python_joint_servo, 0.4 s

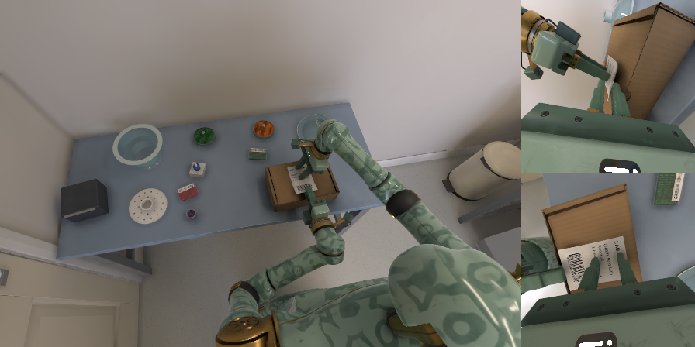R joints 63 6 -41 76 100 -126 -1, 554 -13 91, -4 35 -94, 100 4 -3, 32. L joints 28 6 -69 112 -21 -100 6, 471 -18 99, 97 1 -25, -25 -1 -97, 13. Torso joints 266. Base. Camera 149 210 945, 44 -9 -89, -18 -98 1
right.servo_j([1.105, 0.103, -0.724, 1.329, 1.742, -2.193, -0.009])
right.gripper.move(0.032)
left.servo_j([0.490, 0.099, -1.200, 1.952, -0.363, -1.743, 0.105])
left.gripper.move(0.013)
torso.move(0.266)
base.move(0.000, 0.000, 0.000)

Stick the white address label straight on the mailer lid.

right.servo_j([1.083, 0.111, -0.724, 1.366, 1.700, -2.171, -0.023])
left.servo_j([0.483, 0.183, -1.153, 2.129, -0.287, -1.798, 0.036])
torso.move(0.265)
